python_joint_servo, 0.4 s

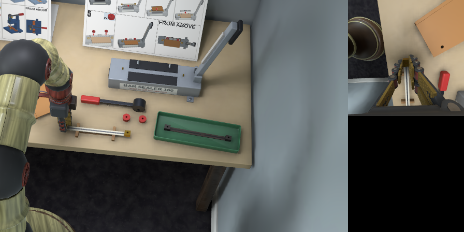R joints 24 20 47 87 -1 25 88, 499 -213 35, -1 0 -100, 93 -36 -1, 15. Torso joints 286. Camera -391 -116 1665, 44 -24 -86, -30 -95 11
arm.servo_j([0.424, 0.357, 0.828, 1.522, -0.013, 0.438, 1.527])
arm.gripper.move(0.015)
torso.move(0.286)

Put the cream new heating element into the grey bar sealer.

arm.servo_j([0.432, 0.309, 0.799, 1.541, -0.012, 0.495, 1.518])
arm.gripper.move(0.008)
